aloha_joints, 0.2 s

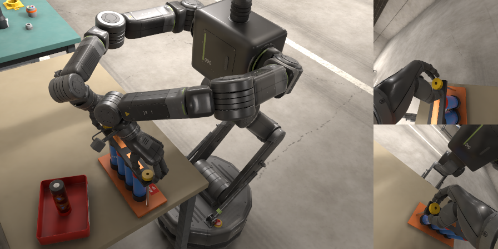R joints 97 6 -98 50 124 -113 -132, 486 -63 178, 0 0 -100, -100 -1 0, 37, tips 15 21 124, 23 73 126, 6 73 126, -10 40 66, -21 39 60. L joints 113 15 -123 75 110 -107 171, 493 183 177, 0 0 -100, 51 -86 0, 37, tips 15 -21 124, 24 -73 126, 6 -73 125, -10 -40 66, -22 -39 59. Torso joints 272. Base. Camera 805 651 925, -49 -52 -69, -78 62 9
[1.969, 0.268, -2.139, 1.317, 1.928, -1.866, 2.977, 0.38, 0.015, -0.021, 0.124, 0.024, -0.073, 0.126, 0.006, -0.073, 0.125, -0.010, -0.040, 0.066, -0.022, -0.039, 0.059, 1.694, 0.109, -1.707, 0.871, 2.163, -1.977, -2.310, 0.38, 0.015, 0.021, 0.124, 0.023, 0.073, 0.126, 0.006, 0.073, 0.126, -0.010, 0.040, 0.066, -0.021, 0.039, 0.060, 0.272, 0.000, 0.000, 0.000]

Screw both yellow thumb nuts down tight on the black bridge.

[1.971, 0.270, -2.138, 1.330, 1.916, -1.862, 2.962, 0.31, 0.015, -0.026, 0.124, 0.024, -0.067, 0.126, 0.006, -0.068, 0.125, -0.010, -0.040, 0.066, -0.021, -0.039, 0.059, 1.692, 0.114, -1.703, 0.874, 2.169, -1.970, -2.289, 0.31, 0.015, 0.025, 0.125, 0.023, 0.068, 0.126, 0.006, 0.067, 0.126, -0.010, 0.040, 0.065, -0.022, 0.039, 0.059, 0.272, 0.000, 0.000, 0.000]
